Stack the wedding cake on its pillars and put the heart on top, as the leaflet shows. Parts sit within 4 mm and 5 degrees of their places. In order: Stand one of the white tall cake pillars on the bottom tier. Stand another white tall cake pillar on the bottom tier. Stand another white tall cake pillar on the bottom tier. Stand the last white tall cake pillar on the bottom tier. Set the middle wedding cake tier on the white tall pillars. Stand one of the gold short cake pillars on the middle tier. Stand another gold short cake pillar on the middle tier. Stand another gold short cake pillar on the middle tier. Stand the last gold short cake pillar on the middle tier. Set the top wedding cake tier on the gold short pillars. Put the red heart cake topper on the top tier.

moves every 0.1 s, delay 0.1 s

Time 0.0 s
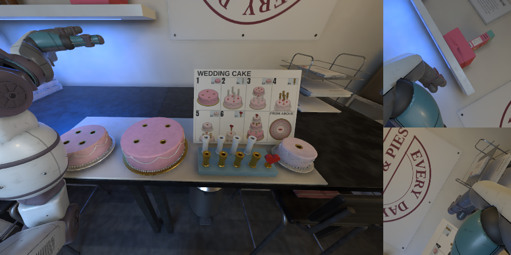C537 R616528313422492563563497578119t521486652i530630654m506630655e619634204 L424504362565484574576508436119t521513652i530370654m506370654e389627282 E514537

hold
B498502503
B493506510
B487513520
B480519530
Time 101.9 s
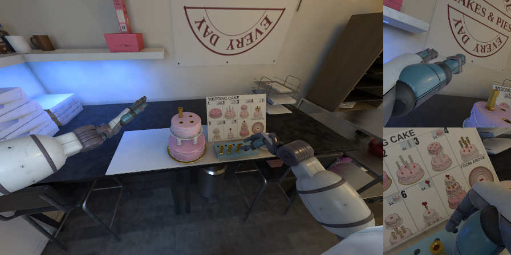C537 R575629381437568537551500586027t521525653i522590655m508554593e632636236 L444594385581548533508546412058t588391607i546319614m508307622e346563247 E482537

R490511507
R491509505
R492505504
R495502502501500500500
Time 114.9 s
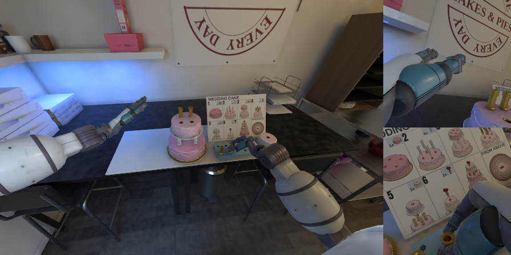C537 R559633382438568538552500586005t521541653i524578654m509553586e626639241 L444594385581548533508546412058t588391607i546319614m508307622e346564247 E482537

R500498500
R500491500m500500496
R500481500
R499474500
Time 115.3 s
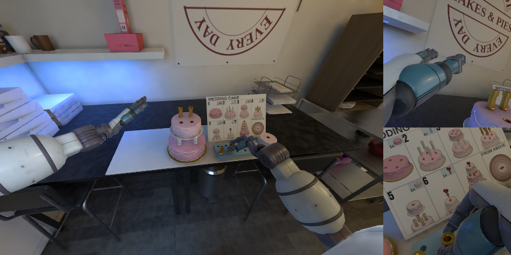C537 R559631382438568538552500585005t521541653i524578654m509554582e627639243 L444594385581548533508546412058t588391607i546319614m508307622e346564247 E482537

R498468501t503514496m500501498e509491517
R497461501e510488524
R494454502e509487531
R485453504i502487496m500502499e503489540
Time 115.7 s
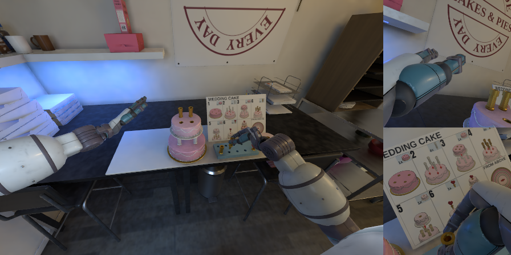C537 R557616382438568538552500585005t521541653i524578654m509554580e630635253 L444594385581548533508546412058t588391607i546319614m508307622e346564247 E482537

R476455506e497489547
R469459508e493489551
R467460508
R466462508
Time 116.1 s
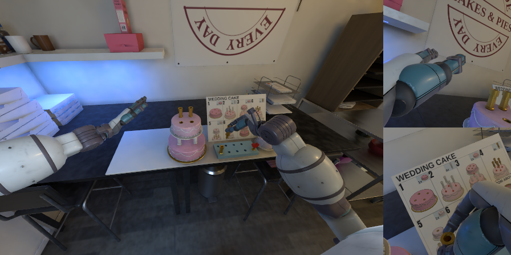C537 R549599384438568538552500585006t521541653i524578654m509556579e628631268 L444594385581548533508546412058t588391607i546319614m508307622e346563247 E482537

R466461508
R465461508
R464464508
R462471506500499500500
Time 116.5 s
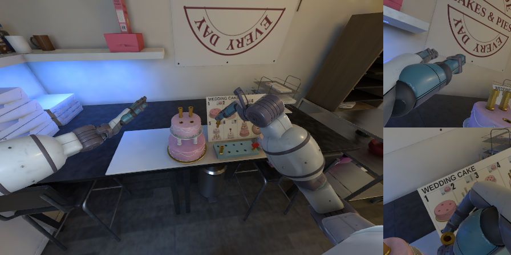C537 R534583387438568538552500585006t521541653i524578654m509556579e620626291 L444594385581548533508546412058t588391607i546319614m508307622e346563247 E482537

R459479504e469490539
R457489502e468494531
R457496501
R457501500
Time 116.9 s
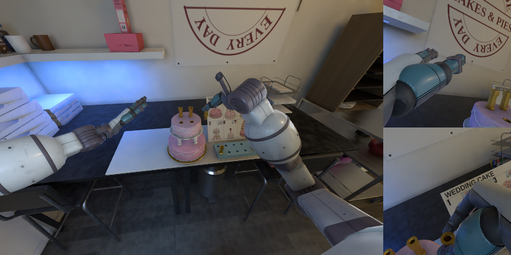C537 R517574389438568538552500585006t521541653i524578654m509556579e606622308 L444594385581548533508546412058t588391607i546319614m508307622e346563247 E482537

R457502500
R457502500
R459502500e468500514
R466502499e475499511
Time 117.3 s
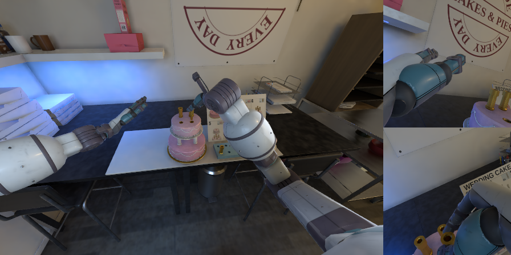C537 R497575389437568538552500586006t521541653i524578654m509556579e587623317 L444594385581548533508546412058t588391607i546319614m508307622e346563247 E482537

R475501499
R487501500
R496500500
hold
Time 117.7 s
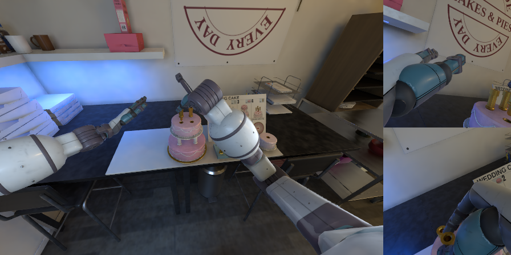C537 R488575389437568538552500585006t521541653i524578654m509556579e582623319 L444594385581548533508546412058t588391607i546319614m508307622e346563247 E482537

hold
R499505499501500498500t504514496
R498509498502500497500
R498510498502500497500
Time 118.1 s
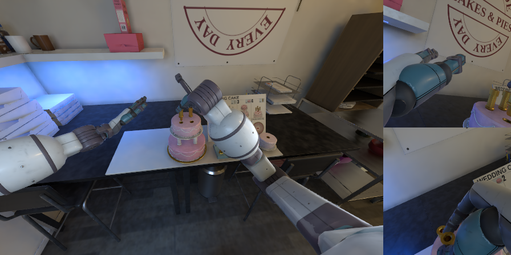C537 R488577389439569538552499585006t521541653i524578654m509556579e582623318 L444594385581548533508546412058t588391607i546319614m508307622e346564247 E482537

R499508499
R500509499
R500511499
R500512500
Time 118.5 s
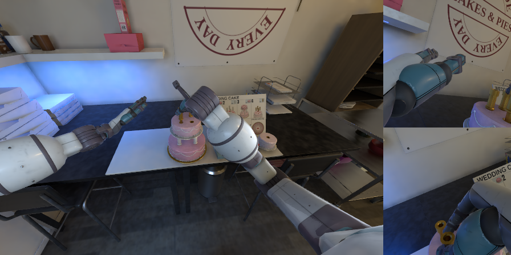C537 R488580389440570539552496585006t522541653i524578654m509556579e583624317 L444594385581548533508546412058t588391607i546319614m508307622e346563247 E482537

R500512500
R500508500
hold
hold
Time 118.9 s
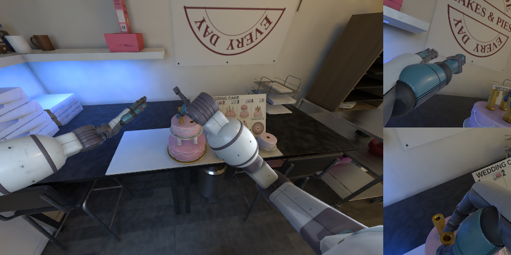C537 R488585389440570539552496585006t522541653i524578654m509556579e585627314 L444594385581548533508546412058t588391607i546319614m508307622e346564247 E482537

hold
Rt502510497i501491497
Rt500503499i500497499
Rt500499500i500501500
hold
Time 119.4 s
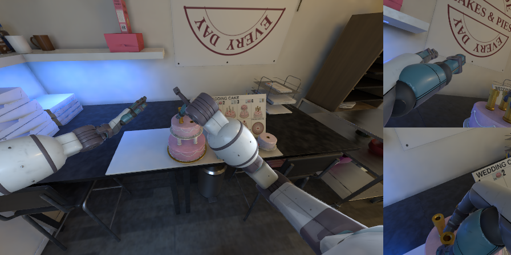C537 R488585389440570539552496585008t522539653i523579654m509556579e585627314 L444594385581548533508546412058t588391607i546319614m508307622e346564247 E482537

Rt500499500
Ri500501500
Rt500497500i499503500
Rt500491500i499507500m500499504
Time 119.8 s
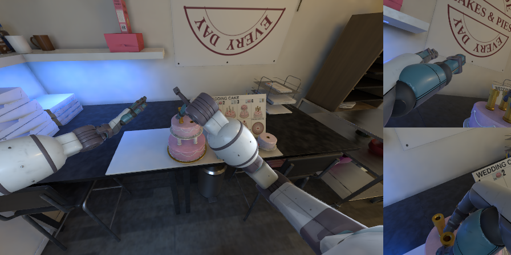C537 R488585389440570539552496585010t522538653i523581654m509556579e585627314 L444594385581548533508546412058t588391607i546319614m508307622e346564247 E482537

Rm500498508
Rt500495500i500503500m500498509
R500499500m500499509
R504490498t500496500i499503500m500500506e504494505
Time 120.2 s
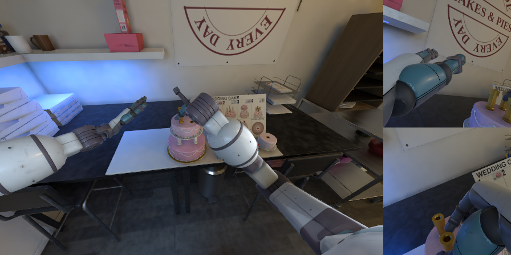C537 R488585389440570539552496585020t522530653i523587654m509554587e585627314 L444594385581548533508546412058t588391607i546319614m508307622e346563247 E482537

R511482495t500495500i499504500m500500503
R526481494m500501502
R540488494
R550493494e543496484
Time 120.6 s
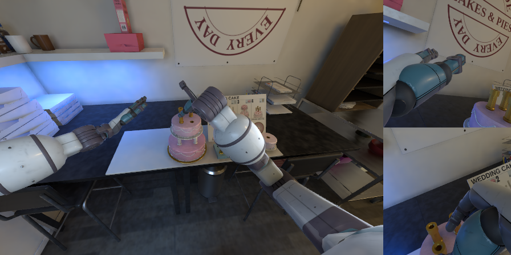C537 R498578386440570539552496585026t522526653i522590655m509554592e592624314 L444594385581548533508546412058t588391607i546319614m508307622e346564247 E482537

R555498494e549496477
R557499495e550496472
R556502494e549496467
R553511493e548500459
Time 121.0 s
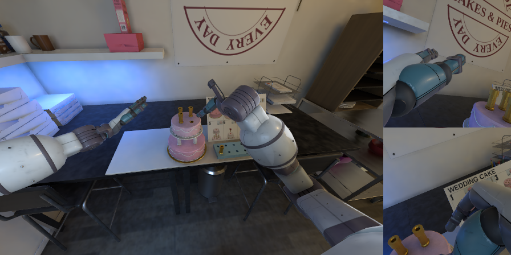C537 R518577384440569539552496586027t521526653i522591655m509555592e607623306 L444594385581548533508546412058t588391607i546319614m508307622e346564247 E482537

R549521492499500501500e543505450
R541532491e535510445
R534540491499501501500e526513442
R528547491e519516440
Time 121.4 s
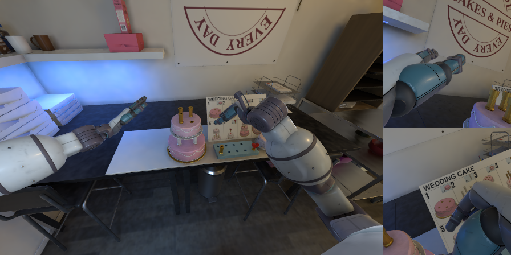C537 R537587381439569538551498586027t522526653i522591655m509555592e625624286 L444594385581548533508546412058t588391607i546319614m508307622e346564247 E482537

R527548491500501501500e514516439
R527550490499500501500
R526549490499500502500
R519546493
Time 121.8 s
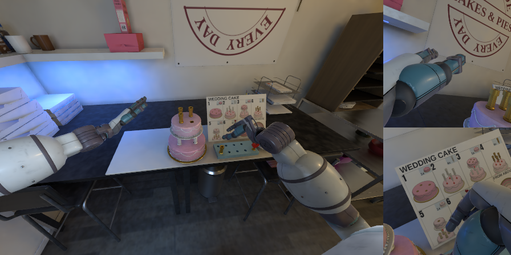C537 R550610376438569538551500586027t522526653i522591655m509555592e633632254 L444594385581548533508546412058t588391607i546319614m508307622e346564247 E482537

R512543497
R503536501e494508478
R498528503e494507488
R496516502e495505495
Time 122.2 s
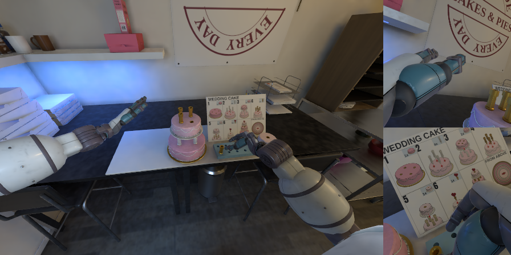C537 R553624376437568538551500586027t522526653i522591655m509555592e632635244 L444594385581548533508546412058t588391607i546319614m508307622e346564247 E482537

R499507500
R500500500
hold
R499500500
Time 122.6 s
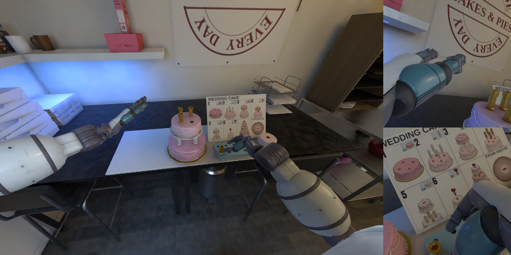C537 R552627376437568538552500586027t522526653i522591655m509555592e630636243 L444594385581548533508546412058t588391607i546319614m508307622e346564247 E482537

R495505503
R491509505
R488512507
R488511507
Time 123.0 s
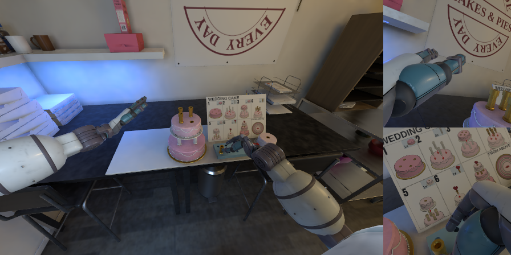C537 R550630377438568538552500586027t522526653i522591655m509555592e629637244 L444594385581548533508546412058t588391607i546319614m508307622e346564247 E482537

R490509506
R493505504
R495503502
hold
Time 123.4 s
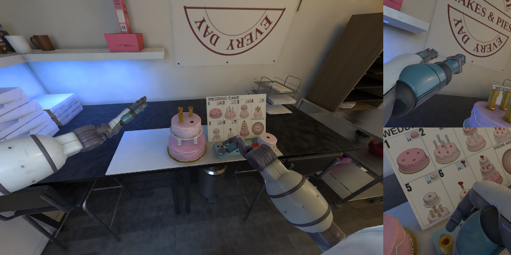C537 R546633380437568538552500586027t522526653i522591655m509555592e625640246 L444594385581548533508546412058t588391607i546319614m508307622e346564247 E482537

hold
Rt500503500i500499500
Rt500506500i501496500
hold
Rt500505500i501496500
Rt500504500i500496500
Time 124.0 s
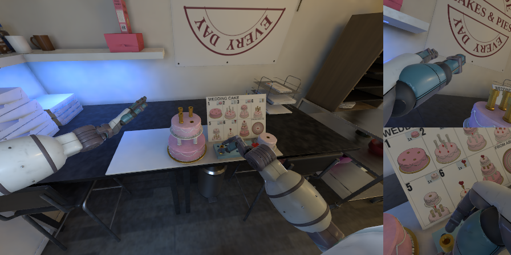C537 R545633380438568538552500586021t522530653i523588655m509555592e624640246 L444594385581548533508546412058t588391607i546319614m508307622e346564247 E482537

Rt500504500i500496500
Rt500504500i500496500
Rt499504500i500496500
Rt499504500i500496500
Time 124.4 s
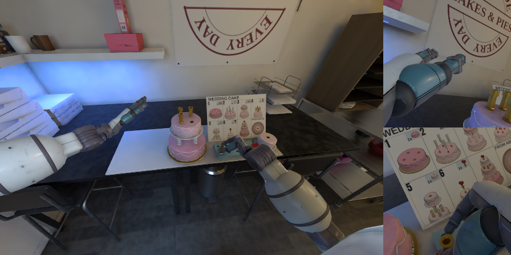C537 R546633380438568538552500586013t522535653i523583655m509555592e624640246 L444594385581548533508546412058t588391607i546319614m508307622e346564247 E482537

Rt499504500i500496500
Rt500504500i500496500
Rt501500500i500501500
Rt501505499i501496499m500500499
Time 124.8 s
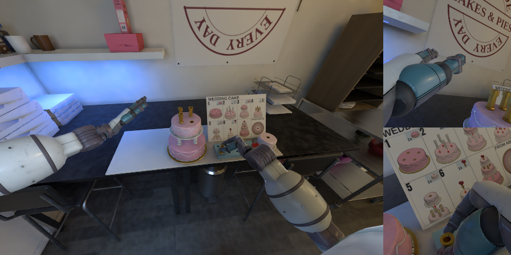C537 R546633380438568538552500586009t521538654i523580655m509555592e624640246 L444594385581548533508546412058t588391607i546319614m508307622e346564247 E482537

Rt501510497i501490497m500500496
Rt501514496i502486496
Rm500500496
Rm500500496
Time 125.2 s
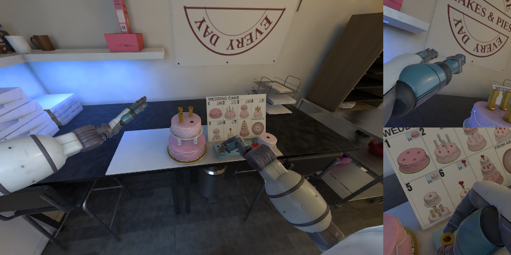C537 R546633380438568538552500586006t521540653i523578654m509555589e624640246 L444594385581548533508546412058t588391607i546319614m508307622e346564247 E482537

Rm500500496
Ri502487497m500500496
R500499500m500500496
R500491500
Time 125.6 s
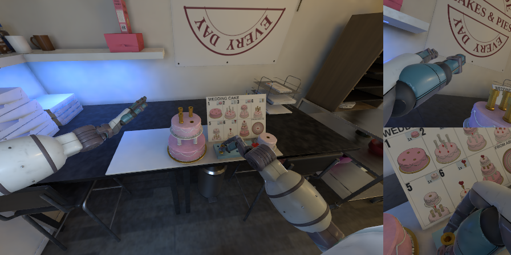C537 R546633380438568538552500586006t521540653i523578654m509555584e624640246 L444594385581548533508546412058t588391607i546319614m508307622e346564247 E482537

R500480500m500500496
R499471501e507492517
R497466501e507491523
R491459503m500501498e502492533
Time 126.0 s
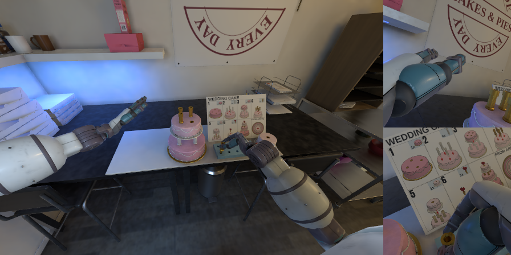C537 R545626380438568538552500585006t521540653i524578655m509555580e625639250 L444594385581548533508546412058t588391607i546319614m508307622e346564247 E482537

R484453505e496492543
R479449507e492489551
R478449508e489487554
R478450508e486485555
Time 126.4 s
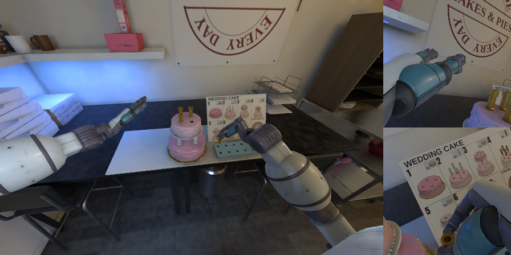C537 R540607382438568538552500585006t521540653i524578655m509556578e624635267 L444594385581548533508546412058t588391607i546319614m508307622e346563247 E482537

R478450507e483483555
R477449507e480481556
R474452508e476480555
R468463509
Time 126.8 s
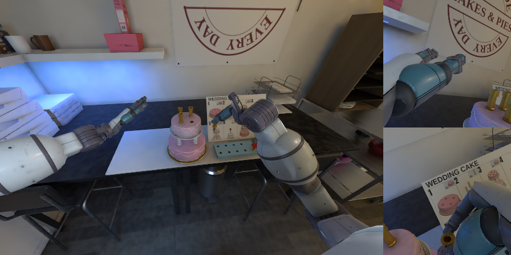C537 R530586385438568538552500585006t521540653i524578655m509556578e617628290 L444594385581548533508546412058t588391607i546319614m508307622e346563247 E482537

R461476509
R456491508
R456498508
R463502507
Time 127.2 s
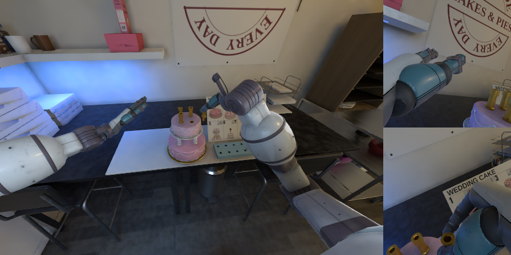C537 R512575389438568538552500585006t521540653i524578655m509556578e599624310 L444594385581548533508546412058t588391607i546319614m508307622e346564247 E482537

R472502505t503512496e480499511
R485502502e491499506
Re497500502
hold
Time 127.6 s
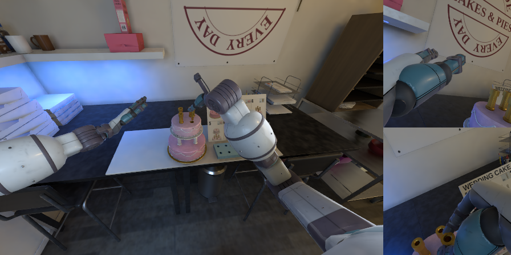C537 R503576391438568538552500585006t521540653i524578655m509556578e593623313 L444594385581548533508546412058t588391607i546319614m508307622e346563247 E482537

R500499500
hold
R498504499501499498500
R496507499502500497500
